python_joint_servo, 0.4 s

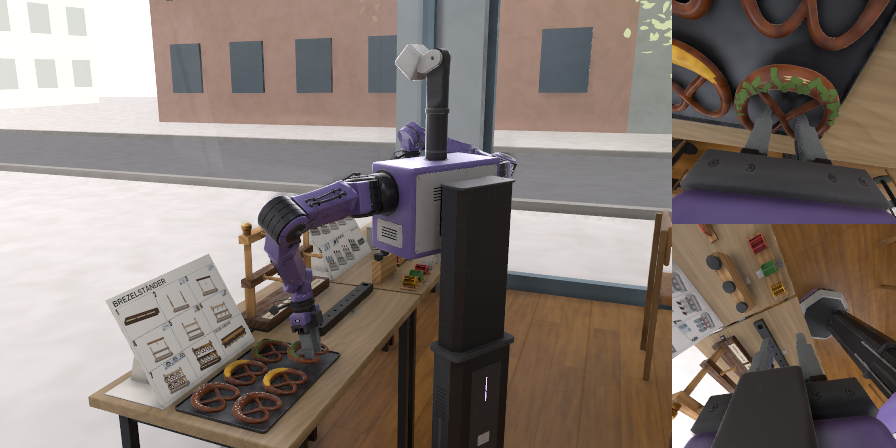R joints 80 61 118 118 40 141 -107, 432 -238 373, 0 0 -100, -95 -32 0, 35. L joints 79 110 42 136 39 64 47, 148 358 40, -17 -10 -98, 52 -85 0, 33. Torso joints 825. Base. Camera -1174 1157 792, 81 -54 -24, -56 -83 -1
right.servo_j([1.401, 1.057, 2.064, 2.053, 0.701, 2.469, -1.862])
right.gripper.move(0.035)
left.servo_j([1.387, 1.924, 0.734, 2.369, 0.688, 1.122, 0.826])
left.gripper.move(0.033)
torso.move(0.825)
base.move(0.000, 0.000, 0.000)

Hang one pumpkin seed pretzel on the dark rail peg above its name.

right.servo_j([1.401, 1.056, 2.063, 2.050, 0.701, 2.468, -1.863])
left.servo_j([1.496, 1.646, 0.754, 2.362, 0.503, 1.268, 1.160])
left.gripper.move(0.030)
